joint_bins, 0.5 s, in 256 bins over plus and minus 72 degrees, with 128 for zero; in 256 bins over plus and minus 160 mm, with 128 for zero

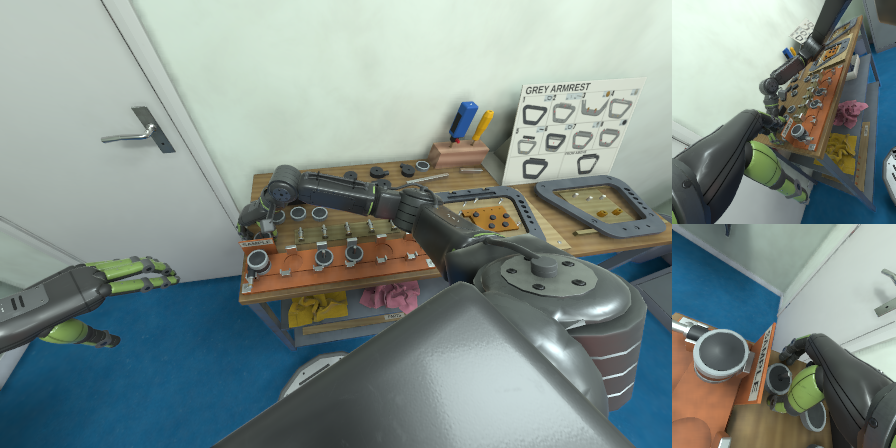R joints 53 28 -62 92 59 -62 -1, 512 -35 21, -2 0 -100, 59 81 -1, 57, tips 15 11 125, 24 83 126, 6 83 125, -10 40 66, -22 40 59. L joints 50 84 -48 134 114 -44 -30, 335 171 196, 10 -29 -95, -33 89 -31, 96, tips 15 12 123, 21 -106 124, 4 -106 125, -13 -107 122, -28 -104 102. Torso joints 412. Base. Head -30 52. Camera 87 -36 554, 53 -31 -79, -50 -87 0

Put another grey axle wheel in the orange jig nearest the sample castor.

128 128 128 128 128 128 128 119 128 139 127 128 123 128 128 123 127 128 128 128 128 128 127 128 128 128 128 128 128 128 255 128 128 128 128 128 128 128 128 128 128 128 128 128 128 128 128 128 128 128 128 128
